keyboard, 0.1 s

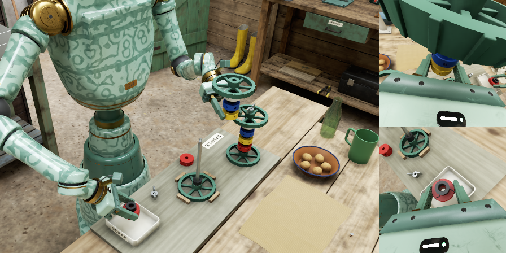R -130 853 749, 66 72 21, 30 1 -95, 50. L 159 656 976, 40 38 -84, -90 1 -43, 51. Base. Camera 939, 3 59 81, 100 -5 0

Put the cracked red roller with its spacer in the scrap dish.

R> f6 x8 L> x10
